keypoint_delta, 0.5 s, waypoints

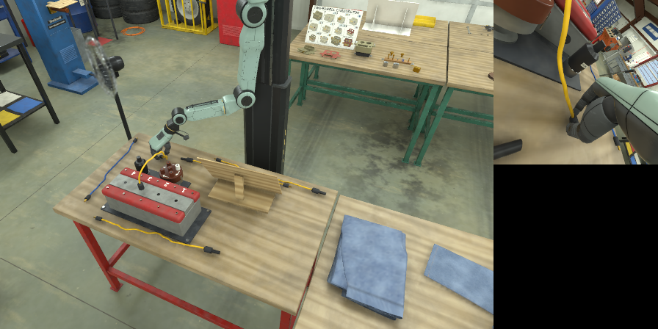R -477 1168 1353, -14 97 20, -83 0 -56, 8, tips 20 36 148, 21 76 150, 8 52 89, -13 48 79. Base. Camera 1186, -1 67 74, 100 2 0

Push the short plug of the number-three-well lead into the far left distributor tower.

R500500500493500495507500505t501513496i502485496m500500500r500500499 B500500500
